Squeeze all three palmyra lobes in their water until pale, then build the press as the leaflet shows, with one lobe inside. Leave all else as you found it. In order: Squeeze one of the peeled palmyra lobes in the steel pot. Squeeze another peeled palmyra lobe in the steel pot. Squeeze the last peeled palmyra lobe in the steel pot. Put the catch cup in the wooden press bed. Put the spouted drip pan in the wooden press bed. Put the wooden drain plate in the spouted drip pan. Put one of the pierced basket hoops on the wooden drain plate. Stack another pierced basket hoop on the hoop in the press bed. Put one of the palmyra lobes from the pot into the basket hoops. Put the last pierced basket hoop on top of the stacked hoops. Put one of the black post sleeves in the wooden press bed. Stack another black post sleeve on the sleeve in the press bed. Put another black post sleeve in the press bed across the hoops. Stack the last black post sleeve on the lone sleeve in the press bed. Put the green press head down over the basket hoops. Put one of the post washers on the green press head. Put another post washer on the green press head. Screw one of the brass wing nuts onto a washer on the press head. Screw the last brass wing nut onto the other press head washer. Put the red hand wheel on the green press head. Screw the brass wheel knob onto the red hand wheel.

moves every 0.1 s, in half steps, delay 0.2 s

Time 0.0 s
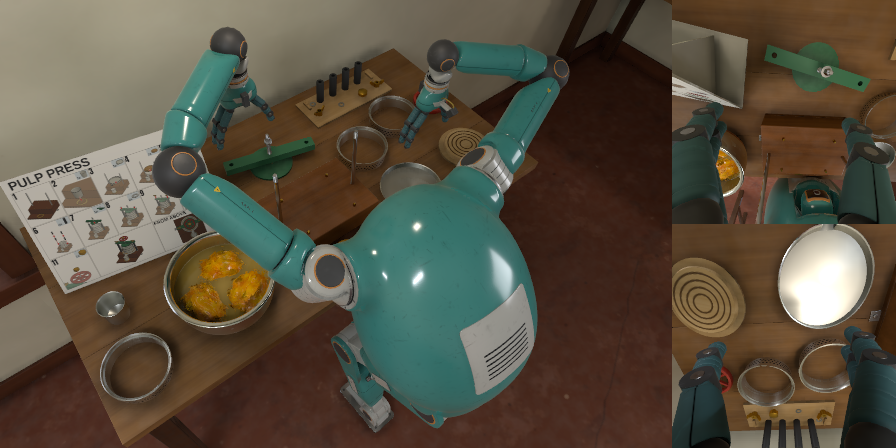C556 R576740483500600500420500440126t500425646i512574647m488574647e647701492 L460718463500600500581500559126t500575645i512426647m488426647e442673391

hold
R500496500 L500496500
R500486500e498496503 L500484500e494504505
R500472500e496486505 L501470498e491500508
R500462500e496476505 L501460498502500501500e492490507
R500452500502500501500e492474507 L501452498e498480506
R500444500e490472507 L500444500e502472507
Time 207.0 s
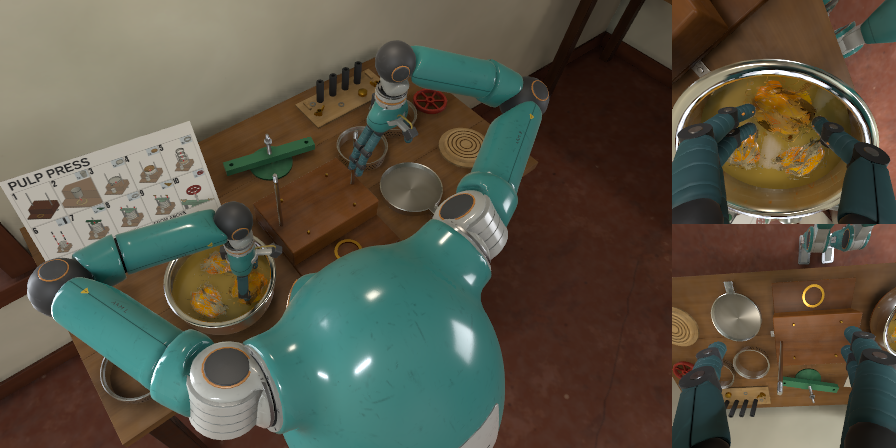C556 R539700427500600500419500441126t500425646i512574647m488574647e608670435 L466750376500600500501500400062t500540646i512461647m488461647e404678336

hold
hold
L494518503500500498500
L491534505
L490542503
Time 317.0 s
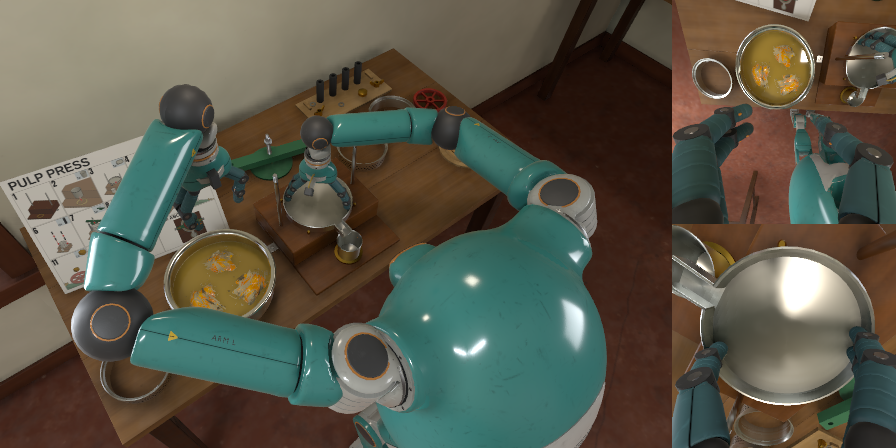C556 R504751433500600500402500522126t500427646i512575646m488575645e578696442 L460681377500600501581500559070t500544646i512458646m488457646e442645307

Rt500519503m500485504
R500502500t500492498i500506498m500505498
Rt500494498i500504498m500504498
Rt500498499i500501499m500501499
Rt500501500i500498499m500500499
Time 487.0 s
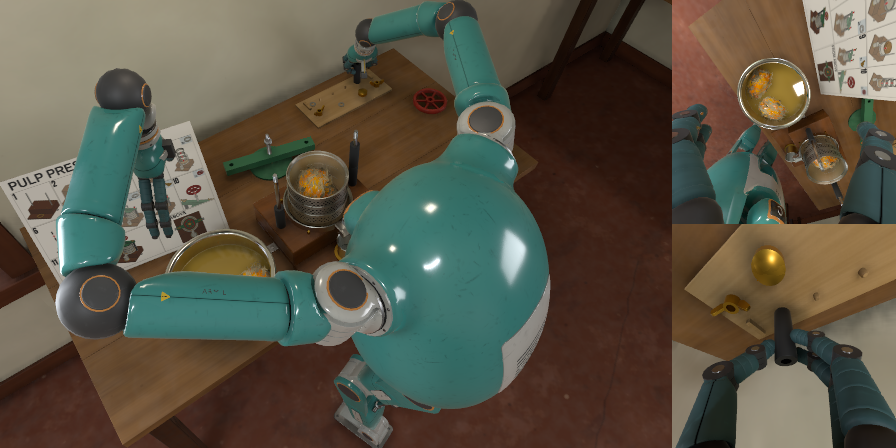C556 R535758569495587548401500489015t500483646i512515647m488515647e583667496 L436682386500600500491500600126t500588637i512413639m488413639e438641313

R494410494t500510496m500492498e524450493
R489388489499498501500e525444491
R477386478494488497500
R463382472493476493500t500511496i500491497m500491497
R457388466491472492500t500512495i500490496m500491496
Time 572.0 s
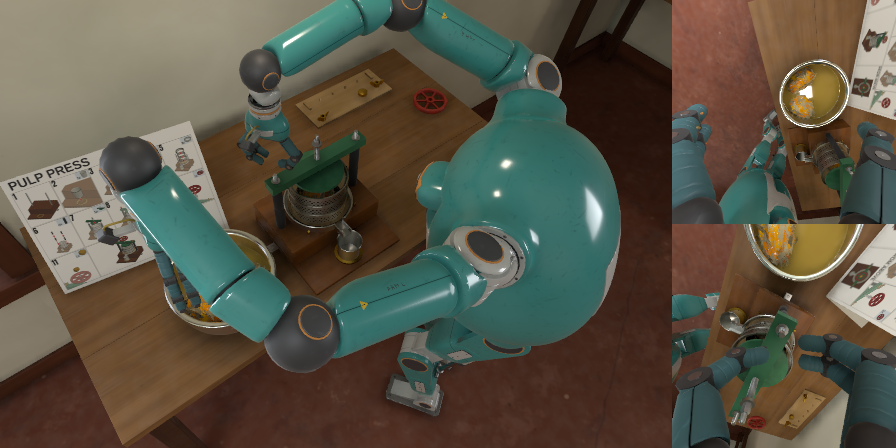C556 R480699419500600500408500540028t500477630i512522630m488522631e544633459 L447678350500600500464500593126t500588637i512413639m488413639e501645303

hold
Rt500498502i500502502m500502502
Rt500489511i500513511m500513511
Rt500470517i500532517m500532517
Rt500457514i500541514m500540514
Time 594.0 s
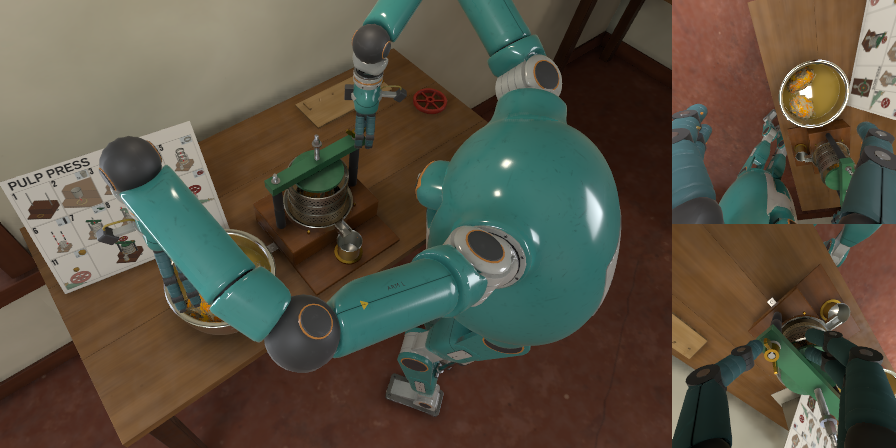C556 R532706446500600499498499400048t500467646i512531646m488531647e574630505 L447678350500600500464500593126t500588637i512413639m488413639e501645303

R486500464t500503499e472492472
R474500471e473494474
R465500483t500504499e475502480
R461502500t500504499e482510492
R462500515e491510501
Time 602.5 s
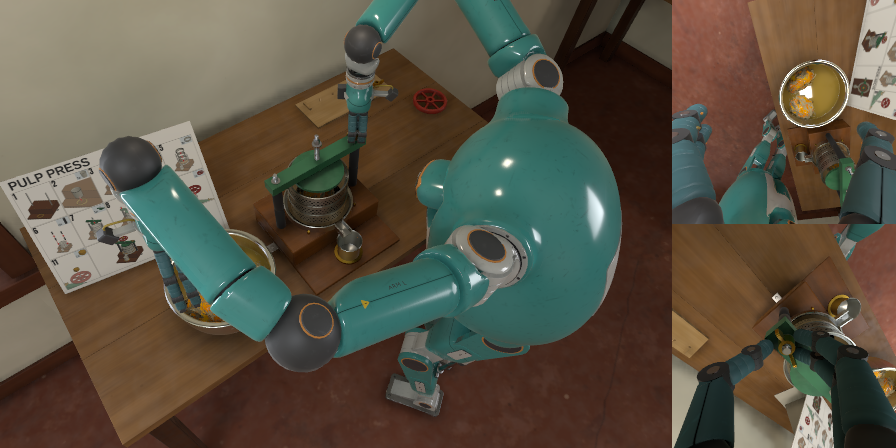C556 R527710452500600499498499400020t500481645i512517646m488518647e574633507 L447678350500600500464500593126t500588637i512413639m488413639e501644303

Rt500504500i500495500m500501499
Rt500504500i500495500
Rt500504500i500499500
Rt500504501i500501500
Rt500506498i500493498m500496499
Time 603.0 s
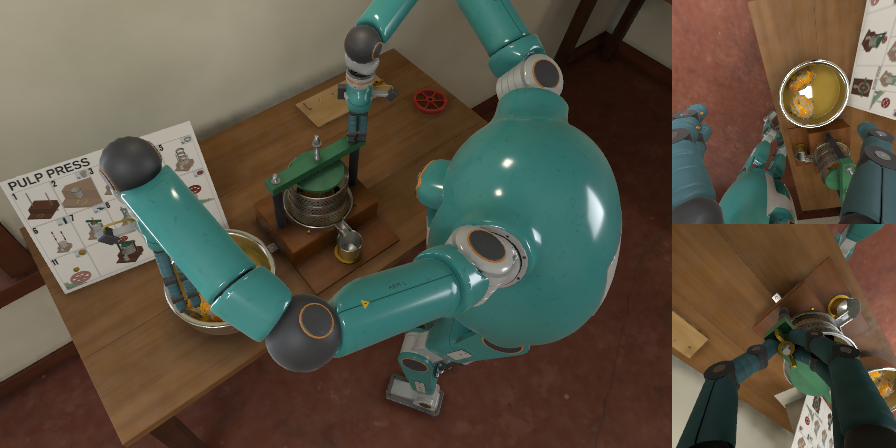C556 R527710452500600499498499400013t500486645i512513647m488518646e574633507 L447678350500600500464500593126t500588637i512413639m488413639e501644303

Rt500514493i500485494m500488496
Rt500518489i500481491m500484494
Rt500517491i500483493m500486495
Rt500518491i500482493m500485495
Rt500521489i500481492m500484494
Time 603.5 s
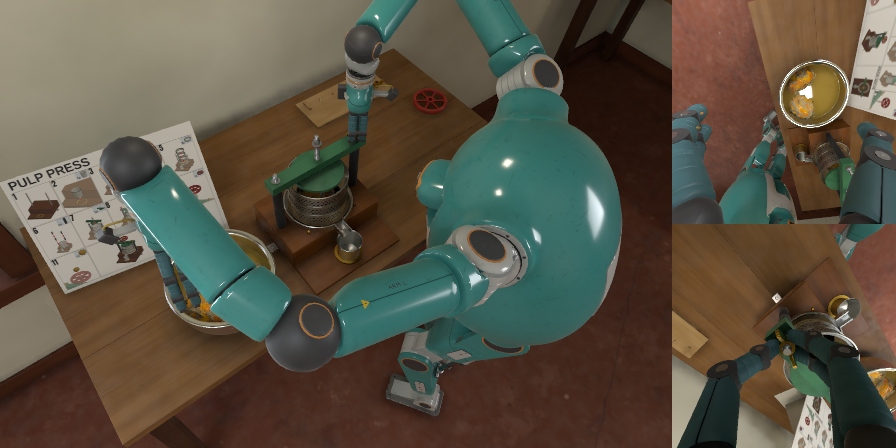C556 R527710452500600499499499400008t500488644i512511646m488516645e574633507 L447678350500600500464500593126t500588637i512413639m488413639e501644303

Rt500523487i500479490m500482493
Rt500525486i500478489m500481492
hold
R498500501500524500500e502488496
R500500500500556500500
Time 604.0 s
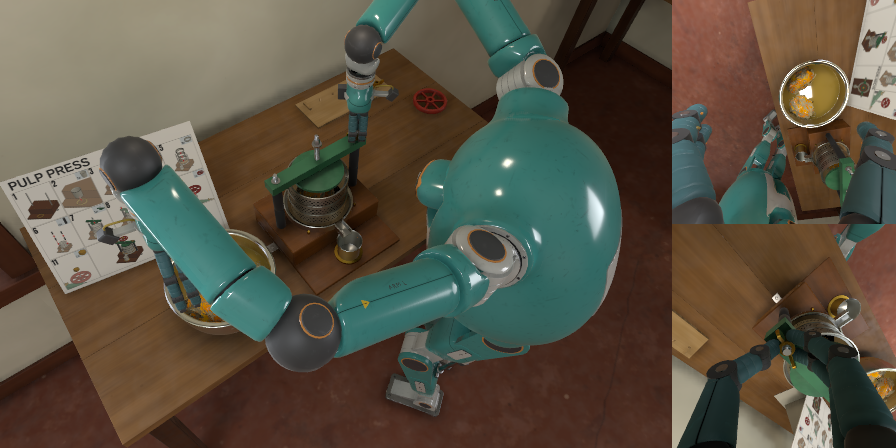C556 R527710452500600499499499400007t500489644i512511646m488515646e574633507 L447678350500600500464500593126t500588637i512413639m488413639e501644303

R499500498500574500500
R499500498500580500500e504484491
R499500498500582500500
R497500499500580500500e506480490
R497500499500580500500
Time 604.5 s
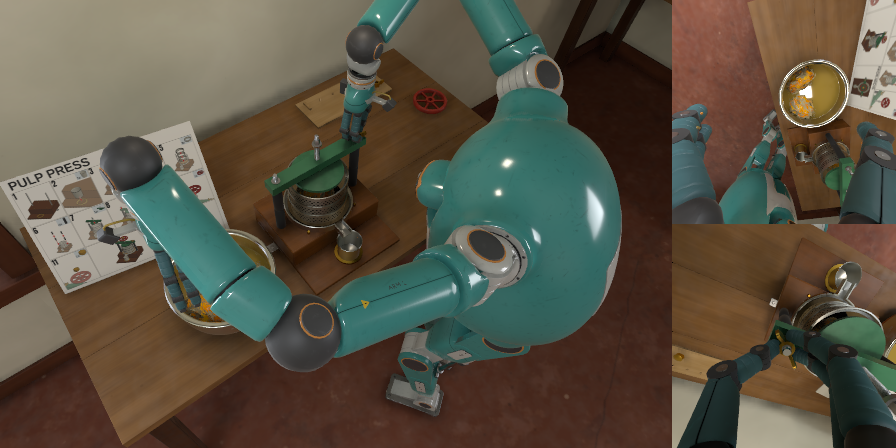C556 R528710451500600499440499420007t500489644i512510646m488515646e575630505 L447679350500600500464500593126t500588637i512413639m488413639e500645303

R496500500500580500500
R496500500500582500500e501482486
R494500501501582502500i500482491m500481492
R494500501501582502500e503476482
R495500503500584500500i500484492m500480491
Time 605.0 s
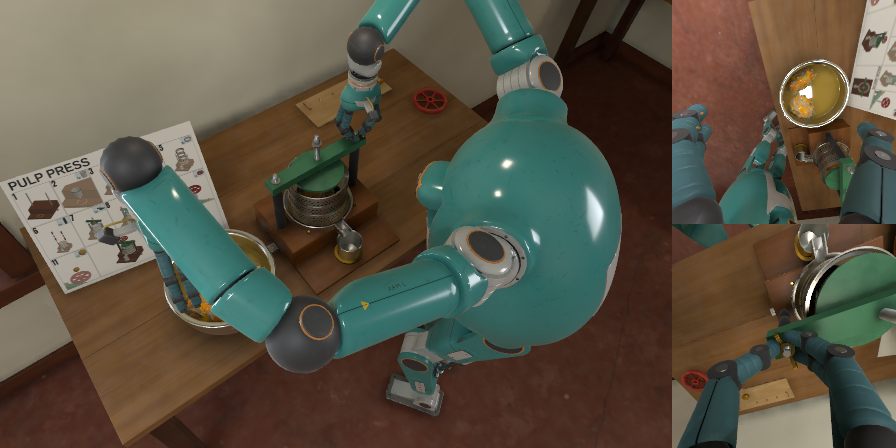C556 R528710451499600500402499480006t500488644i512507645m488515646e576625502 L447678350500600500464500593126t500588637i512413639m488413639e501645303

R495500503500582500500i500488494m500479491
R496502505500582500500t500525485i500493496m500476489e502478480
R497502506500568500500t500525486i500498499
R499500503500488500500i500499500m500476490
hold
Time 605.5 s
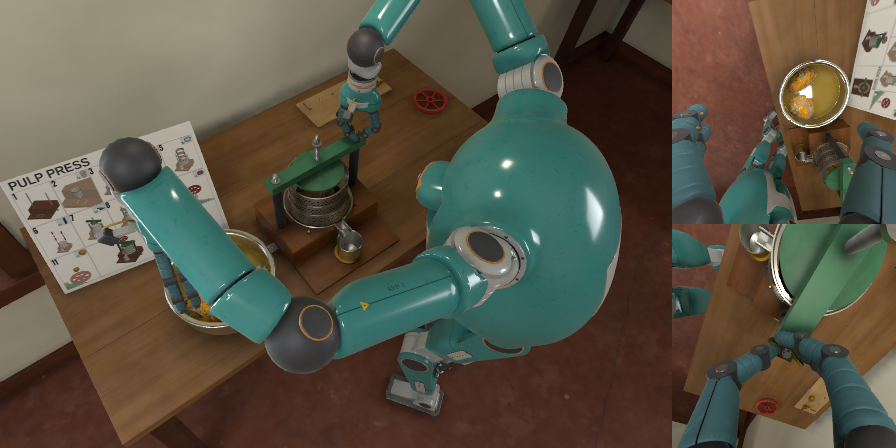C556 R527710450499600500411499546004t500488644i512499642m488519647e576619497 L447678349500600500464500593126t500588637i512413639m488413639e501645303

Ri500496499m500473488
hold
hold
R500500500500500500500
hold
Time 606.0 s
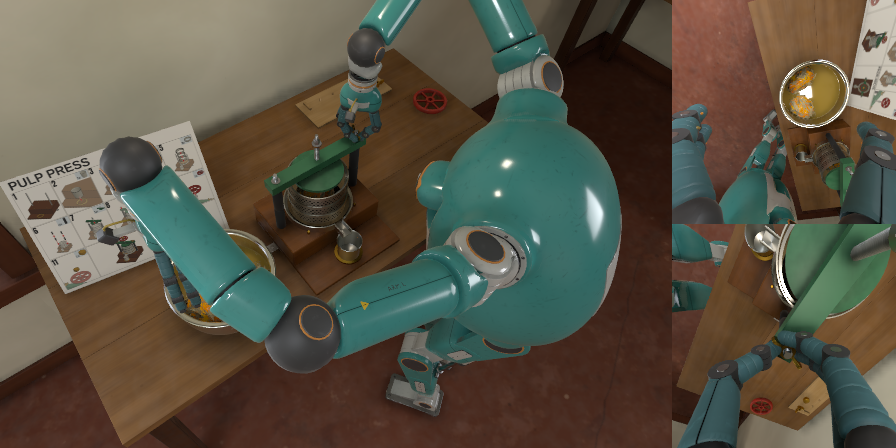C556 R528710450499600500405499531002t500490644i512501644m488517646e576621499 L447678350500600500464500593126t500588637i512413639m488413639e501645303

hold
hold
R500500500500500500500
hold
hold
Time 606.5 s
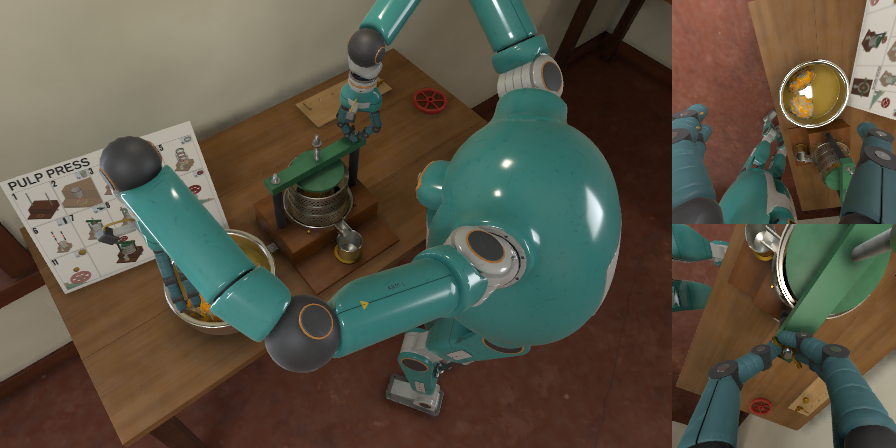C556 R528710450498600500405498530002t500490644i512502644m488517646e576621499 L447678350500600500464500593126t500588637i512413639m488413639e501645303

hold
Ri500496498m500475488
R498500501t500511494i500498499m500487495
R498500504502502499500t500499500i500500501m500500501
Rt500498500i500502500m500502500
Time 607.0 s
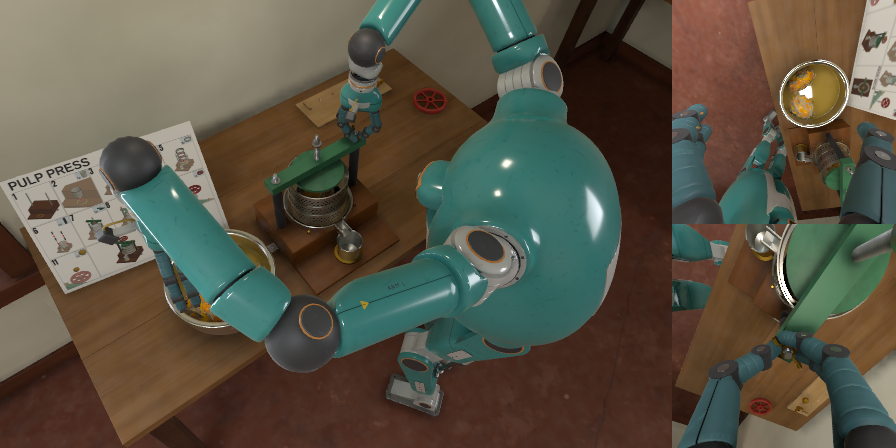C556 R528710450498600500404499530003t500490644i512502644m488517646e576621499 L447678350500600500464500593126t500588637i512413639m488413639e501645303

R499500503500502500500t500498500i500503500m500503500
Rt500498500i500505500m500504500
Rt500492500i500517501m500509500
Rt500488500i500523502m500509500
Ri500525502m500505500
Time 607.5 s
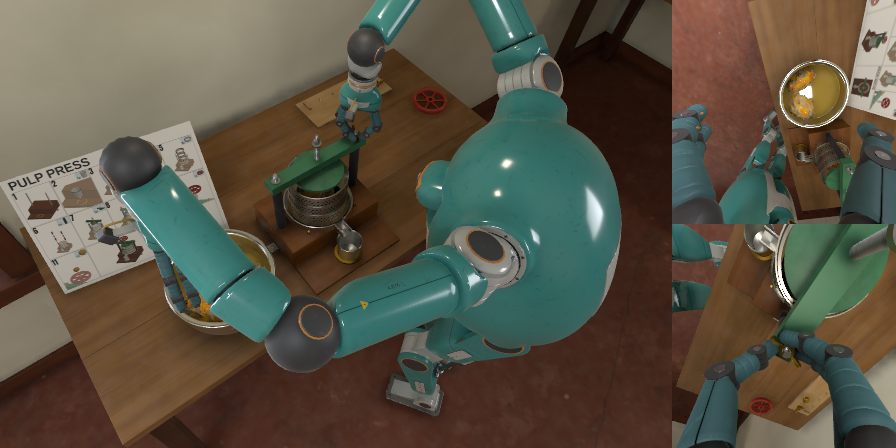C556 R527710450498600500405498531013t500485645i512507644m488522647e576621499 L447678350500600500464500593126t500588637i512413639m488413639e501645303

Rt500494501i500511502m500499500
R500500500i500502501
Rm500497500
Ri500497500
R500486500
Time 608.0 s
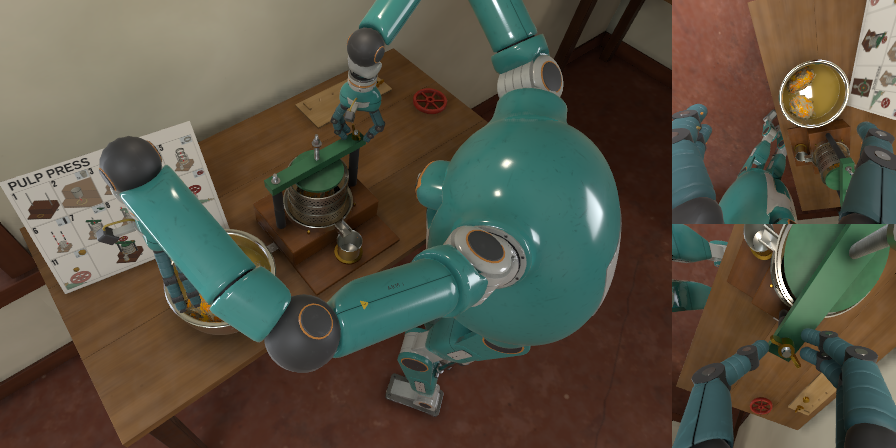C556 R527710450498600500405499531034t500474646i512526647m488525647e576621499 L447678350500600500464500593126t500588637i512413639m488413639e501645303

R500464500
R500444500
R503434501
R502436499
R500450500e518484495
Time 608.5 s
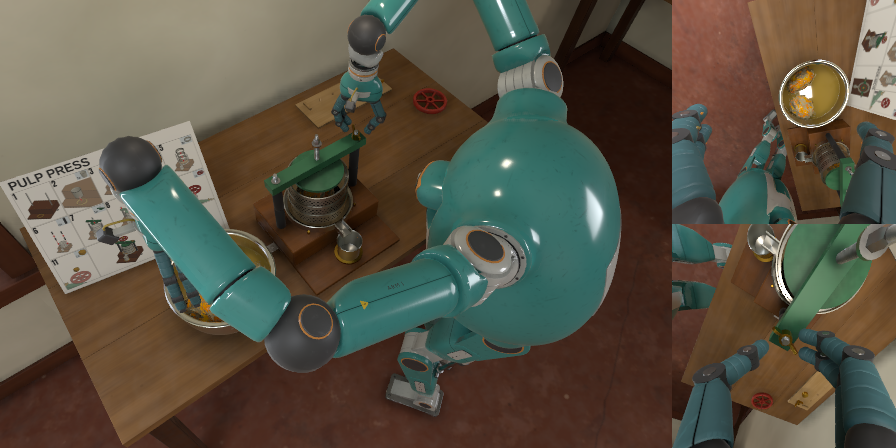C556 R527699450498600500405498531033t500474646i512524647m488524647e580619499 L447678350500600500464500593126t500588637i512413639m488413639e501645303

R500470500e509488492
hold
hold
hold
hold
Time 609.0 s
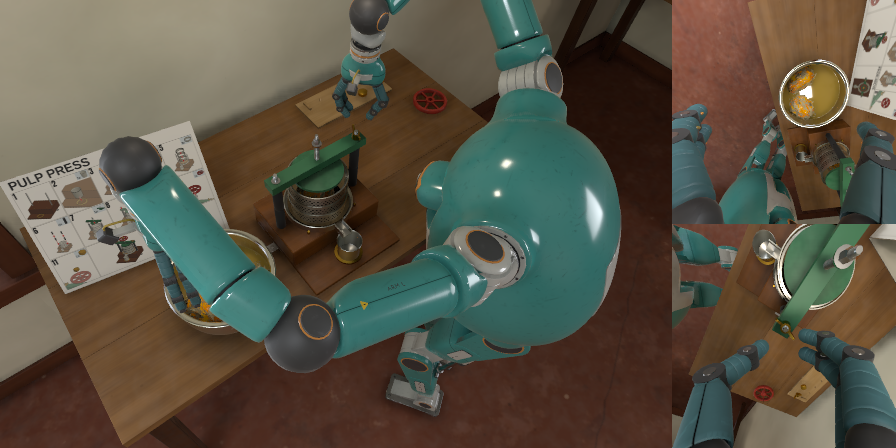C556 R527692450498600500405498531033t500474646i512524647m488524647e583616498 L447678350500600500464500593126t500588637i512413639m488413639e501645303

hold
hold
hold
hold
hold
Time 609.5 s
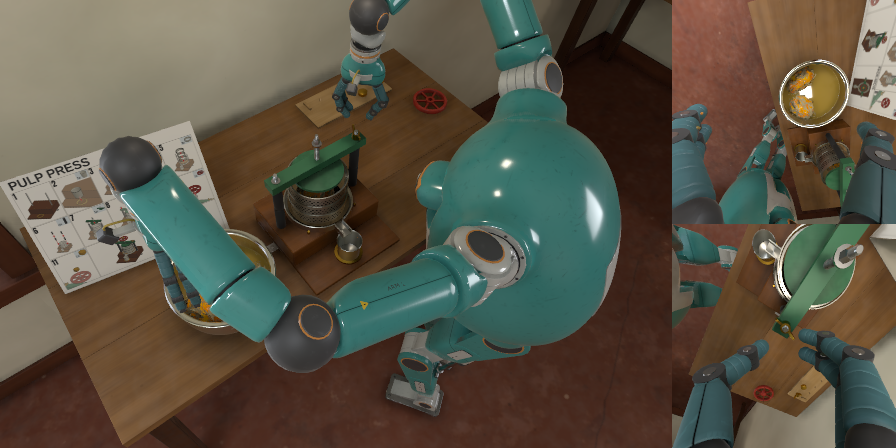C556 R527692450498600500405498531033t500474646i512524647m488524647e583616498 L447678350500600500464500593126t500588637i512413639m488413639e501645303

hold
hold
hold
hold
R501500502
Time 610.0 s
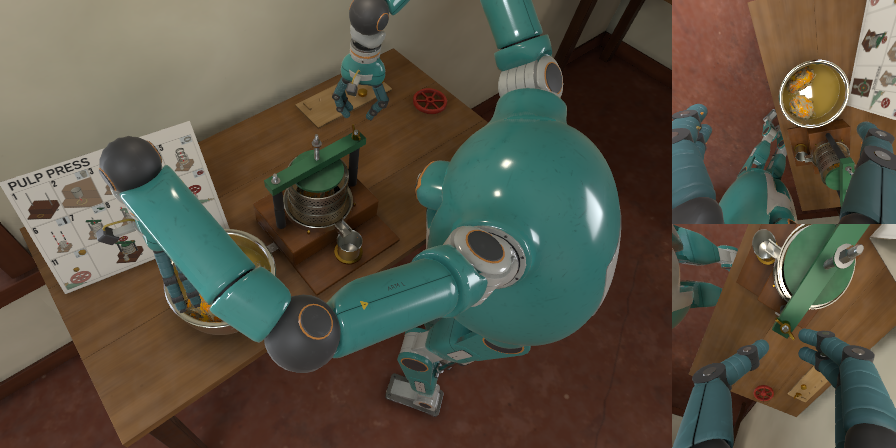C556 R527692450498600500405498531033t500474646i512524647m488524647e583616498 L447678350500600500464500593126t500588637i512413639m488413639e501645303

hold
R499502505500502500500t500496500i500504500m500504500
R499506526500506500500t500494500i500506500m500506500
R500510553499512498500t500495500
R503516586499520498500
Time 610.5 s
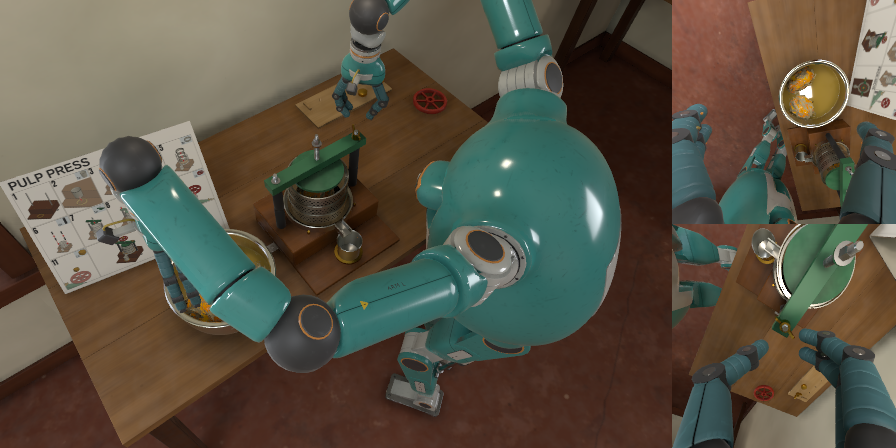C556 R527693452498600500405498533038t500472646i512527647m488527647e584617500 L447678350500600500464500593126t500588637i512413639m488413639e501645303

R503520609500526500500e546526545
R501522619500528500500e548528544
R501522619500528500500e543530540
R502524621502528499500e541532536
R502524621502528499500e536530530
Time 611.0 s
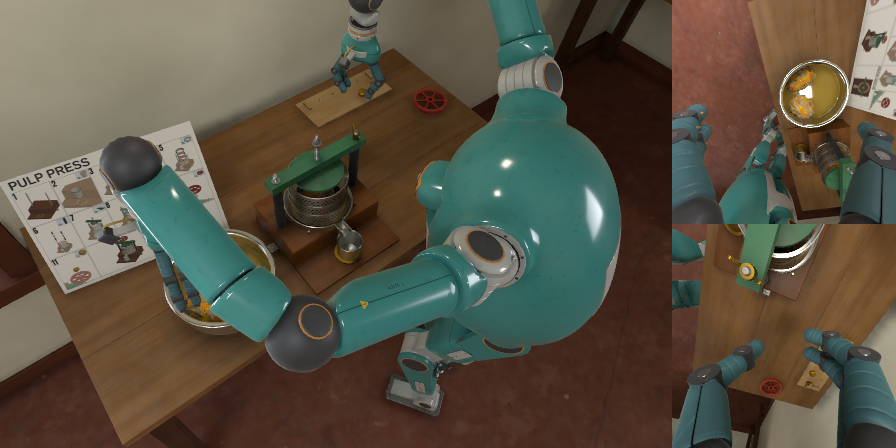C556 R528698480499600499415500553044t500469646i512530647m488530647e595625511 L447678350500600500464500593126t500588637i512413639m488413639e501645303

R502524621500530500500e529532527
R504522620500530500500e526526522
R509534620502532499500
R510536614502532499500e516538523
R515546611500530500500
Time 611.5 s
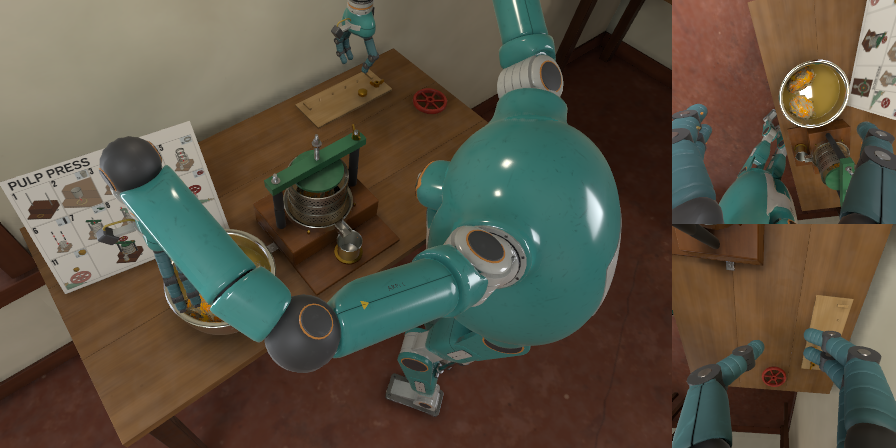C556 R529705512500600499433500574044t500469646i512530647m488530647e602633518 L447678350500600500464500593126t500588637i512413639m488413639e501645303

R523556604500526500500
R530568596502522499500
R534576587502520499500
R540584581501522502500
R541586576501522502500
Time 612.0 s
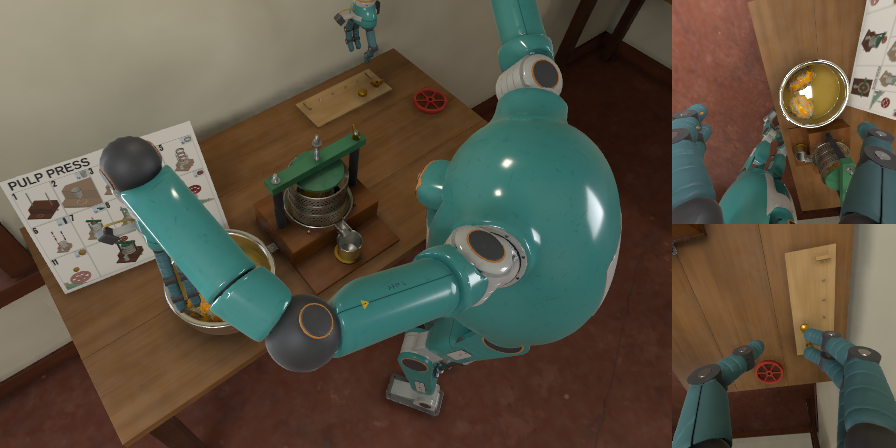C556 R536721539501600499453501588044t500469646i512530647m488530647e606643524 L447678350500600500464500593126t500588637i512413639m488413639e501644303

R543586575500522500500
R542586573500520500500
R538580566502518499500
R533570557502518499500
R525552543501514502500
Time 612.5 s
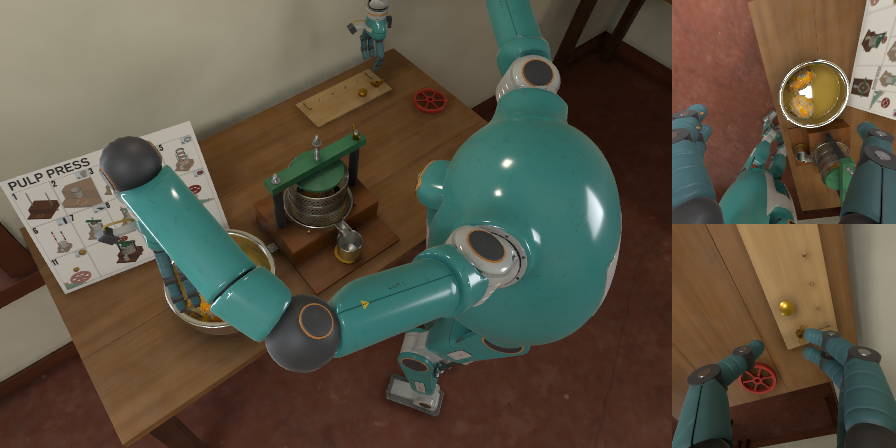C556 R547744559501600499470501595044t500469646i512530647m488530647e606653527 L447678350500600500464500593126t500588637i512413639m488413639e501644303

R520538530501508502500
R509520516
R503506505500502500500
hold
hold
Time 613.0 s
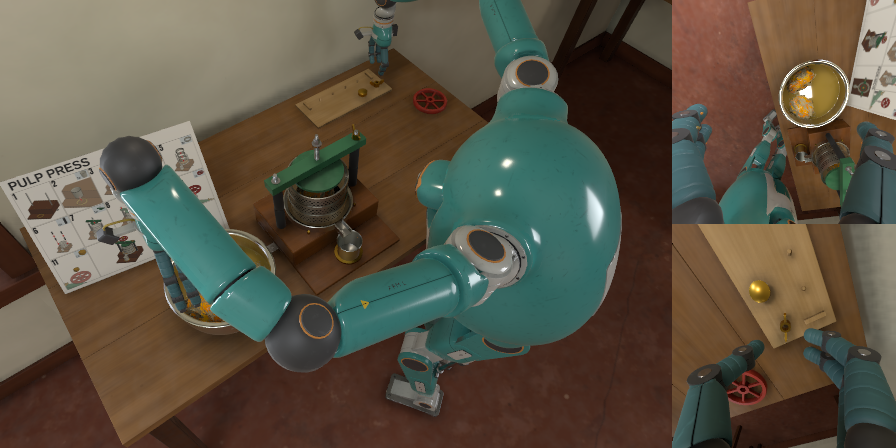C556 R551753566500600499477501597044t500469646i512530647m488530647e604659528 L447678350500600500464500593126t500588637i512413639m488413639e501644303

hold
hold
hold
R499526498502500499500t500503500i500497500m500497500
R499552498503500501500t500504499
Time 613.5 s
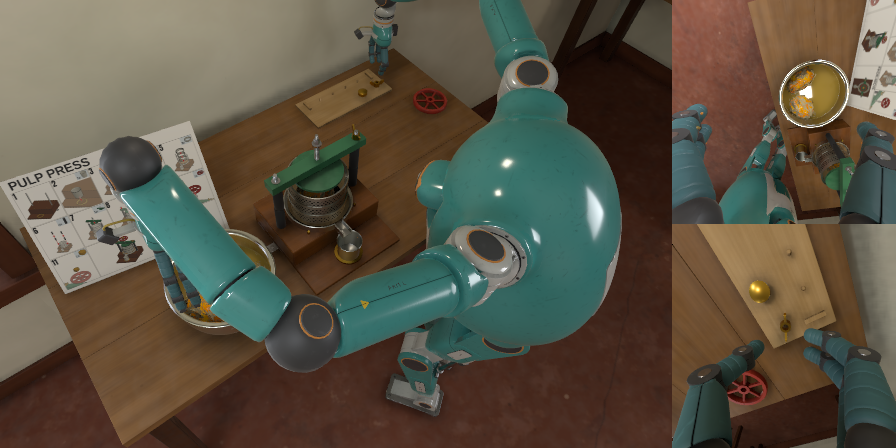C556 R551752566500600499478501597044t500469646i512530647m488530647e604659528 L447678350500600500464500593126t500588637i512413639m488413639e501644303

R499564498t500511497i500492498m500492498
R500558500t500504499i500497499m500497499
R500548500t500509498i500493498m500493498e479522500
R500536500t500496502i500502501m500502501
R500518500i500502501m500502501
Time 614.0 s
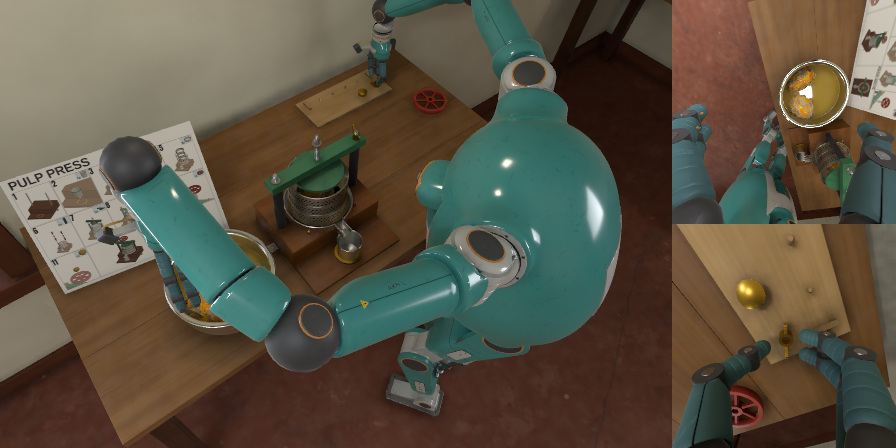C556 R551767566500600500478500598030t500477644i512524645m488524645e600665528 L447678350500600500464500593126t500588637i512413639m488413639e501645303

R500504500
hold
Rt500499500
Rt500505500i500496500m500496500
hold
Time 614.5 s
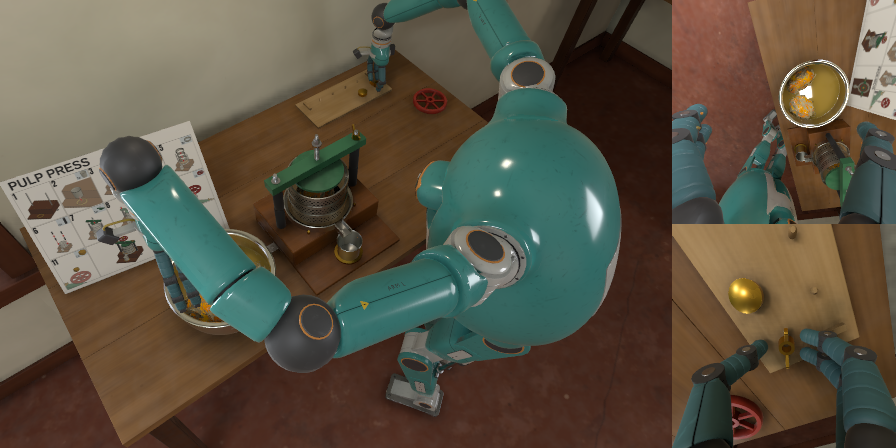C556 R551769566500600500478500597036t500473646i512526646m488526646e599667528 L447678350500600500464500593126t500588637i512413639m488413639e501645303

Rt500506500i500495500m500495500
Rt500506500i500495500m500496500
Rt500506500i500495500m500496500
Rt500506500i500495500m500496500
Rt500506500i500495500m500496500
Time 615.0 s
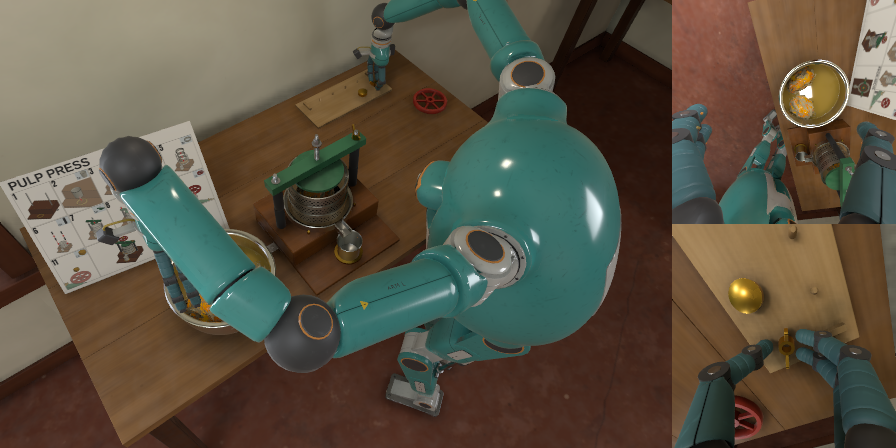C556 R551769566500600500478500597022t500481646i512519646m488520646e599667528 L447678350500600500464500593126t500588637i512413639m488413639e501645303

Rt500506500i500495500m500496500
Rt500506500i500495500m500496500
Rt500501499i500495500m500495500
Rt500500499i500495500m500501500
Rt500505498i500499499m500498499
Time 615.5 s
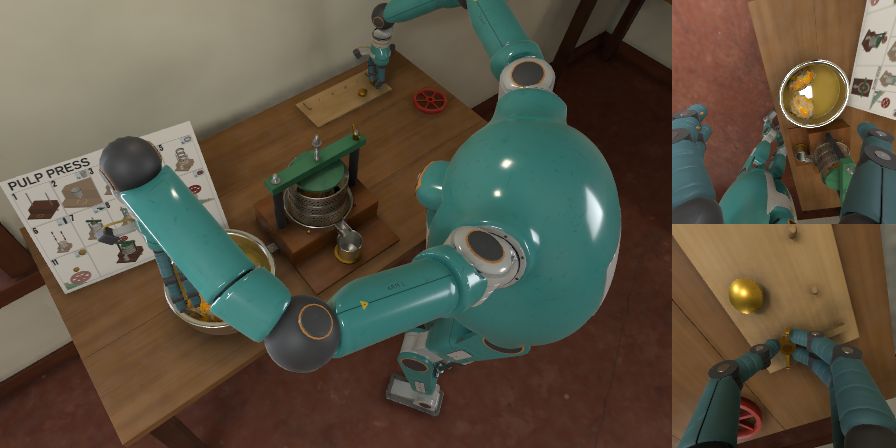C556 R551769566500600500478500597010t500487646i512513647m488516647e599667528 L447678350500600500464500593126t500588637i512413639m488413639e501645303

Rt500511496i500497498m500495498
Rt500515494i500494497m500490496
Rt500512495
hold
Rm500489496
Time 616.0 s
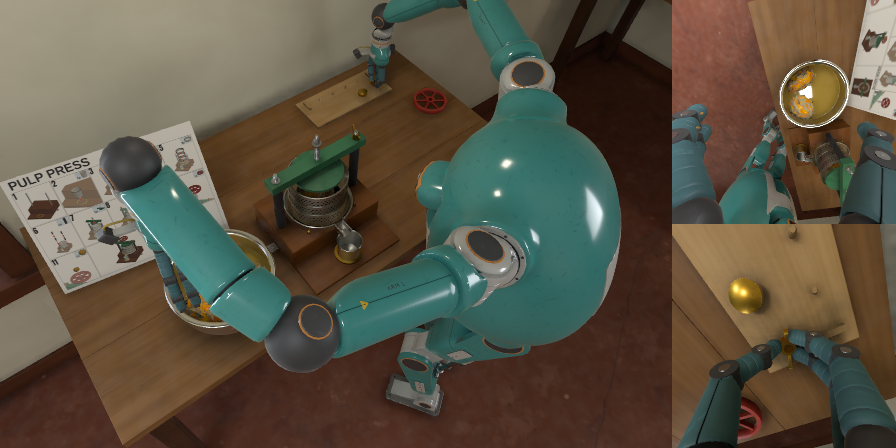C556 R551769566500600500478500597007t500490645i512512646m488517647e599667528 L447678350500600500464500593126t500588637i512413639m488413639e501645303

hold
Ri500493497
Rm500488496
Rt500511495
hold
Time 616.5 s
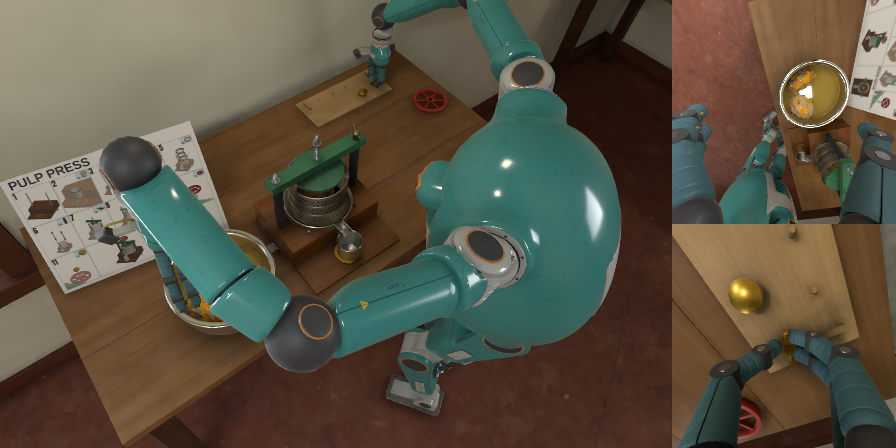C556 R551769566500600500478500597007t500490645i512511646m488517647e599667528 L447678350500600500464500593126t500588637i512413639m488413639e501645303

Rt500512495
hold
R500496500
R500474500
R498448497500498500500
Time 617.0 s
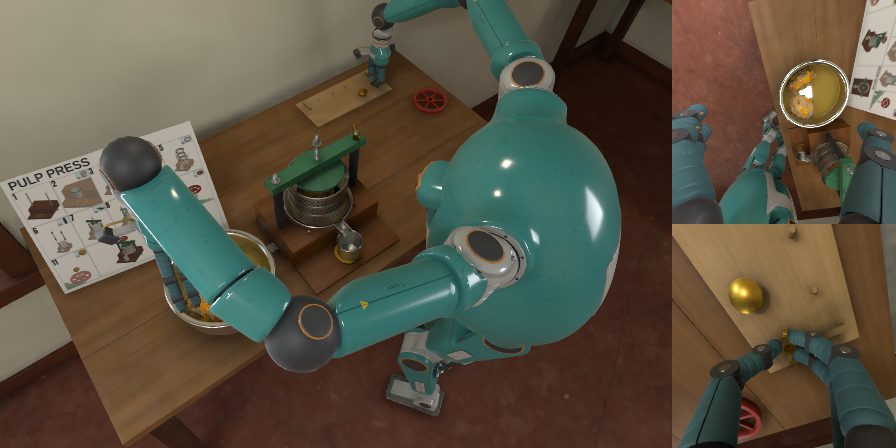C556 R551769566500600500478500597007t500490645i512511646m488517647e599666528 L447678350500600500464500593126t500588637i512413639m488413639e501645303

R489430488500488500500
R480424477500474500500
R467414463500458500500e512456493
R457404453499446498500e506454490
R454396448499442498500e503456489
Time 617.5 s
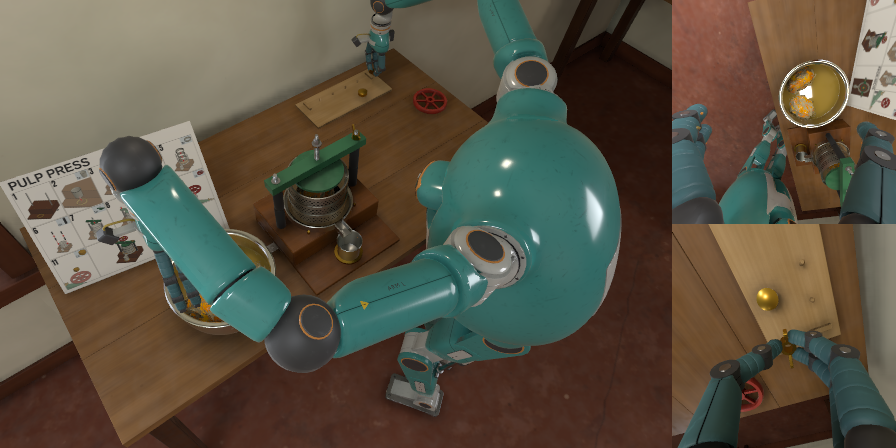C556 R547751561499600501460499592007t500490645i512511646m488517647e604657528 L447678350500600500464500593126t500588637i512413639m488413639e501645303

R456400447499442498500e499464491
R452394449500442500500t500511495m500487495e496466489
R454398448499440498500e486470487
R455396445500440500500e482464485
R456402440500440500500
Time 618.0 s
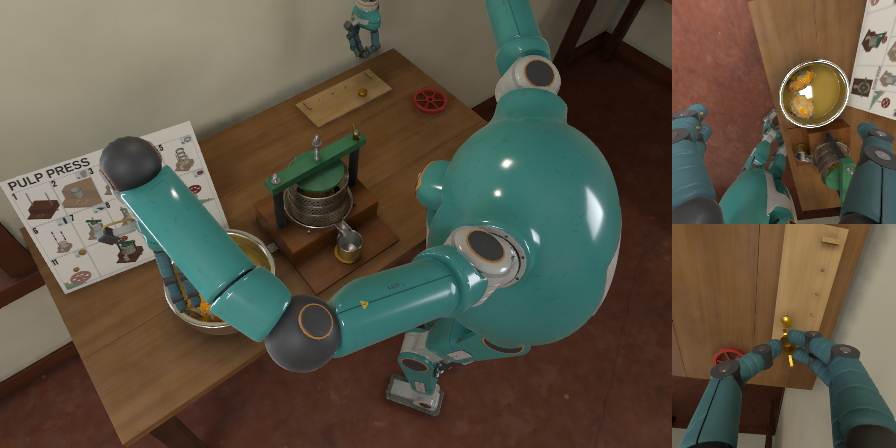C556 R534723547500600500418500558007t500490645i512511646m488516647e603647525 L447678350500600500464500593126t500588637i512413639m488413639e501645303

R459408432500438500500
R463422424499436498500
R471438425499436498500
R478452425500434500500
R484464424500434500500e486480487
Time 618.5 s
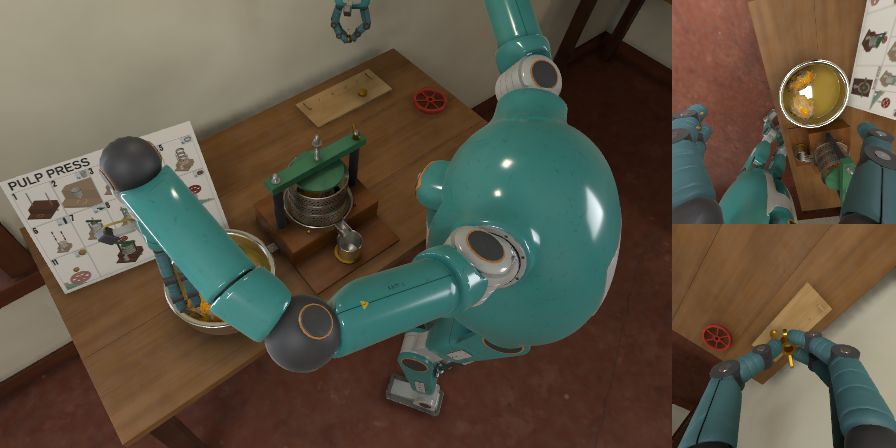C556 R524700529500600501400500502007t500490645i512511646m488516647e598639521 L447678350500600500464500593126t500588637i512413639m488413639e501645303

R487470417500434500500e488478486
R490476414498436501500
R491478413498434501500
R491482413500434500500
R491482411500434500500
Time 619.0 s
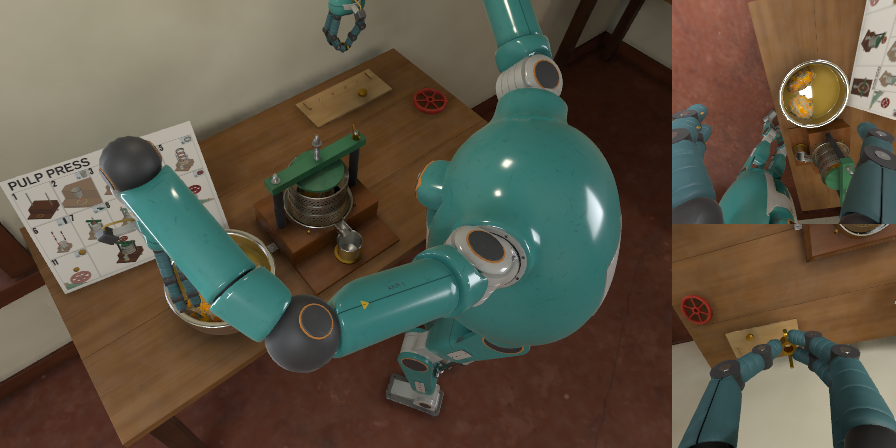C556 R521692507500600500417500444007t500490645i512511646m488516647e595635518 L447678350500600500464500593126t500588637i512413639m488413639e501645303

R490480409500434500500e472480479
R491480411500436500500
R491480408497434499500
R492482410497436499500
R493484419500440500500
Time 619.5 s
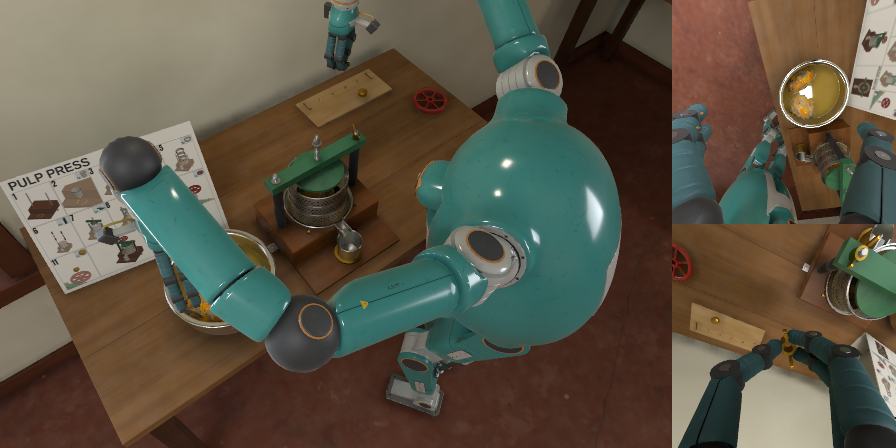C556 R518687482500600500465500406007t500490645i512511646m488516647e587631513 L447678350500600500464500593126t500588637i512413639m488413639e501645303

R493484428500448500500e467488475
R496488445498460501500e476488479
R496490461498472501500
R498496480500484500500
hold
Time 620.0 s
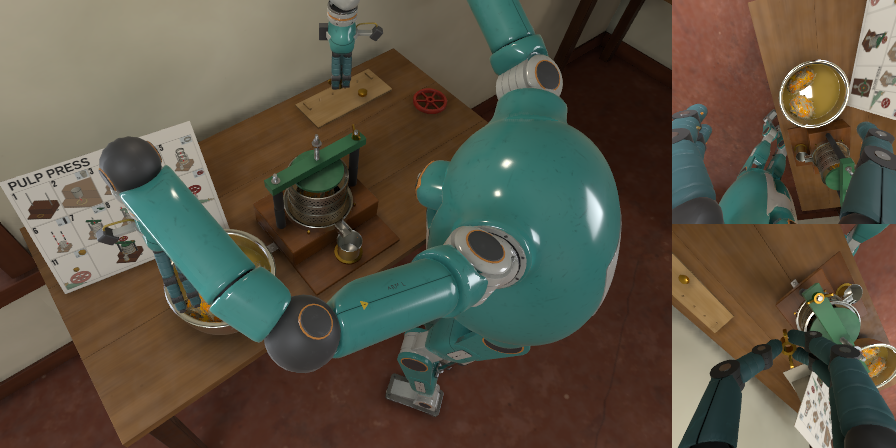C556 R517683465500600500508500400007t500490645i512511646m488516647e579628507 L447678350500600500464500593126t500588637i512413639m488413639e501644303

hold
hold
hold
Rt500510496m500486495
B502504500
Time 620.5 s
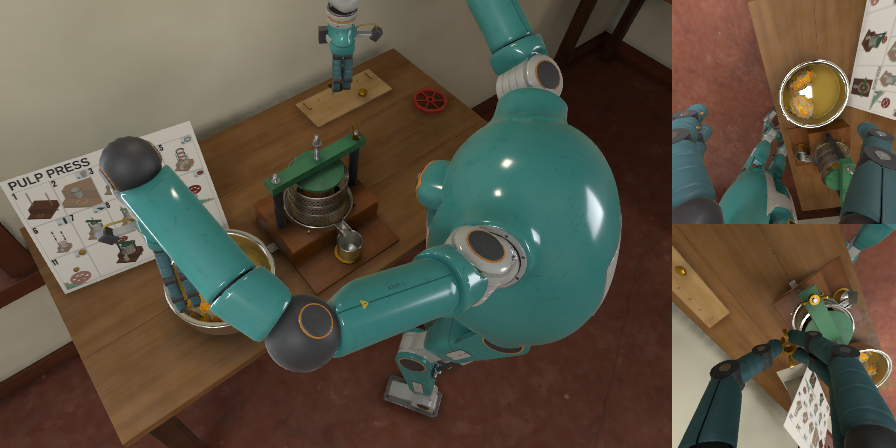C556 R517683464500600500510500401007t500490645i512511646m488516647e579628507 L447678350500600500464500593126t500588637i512413639m488413639e501644303

B507511501
B512519501
B516526502
B517530502
B518531502
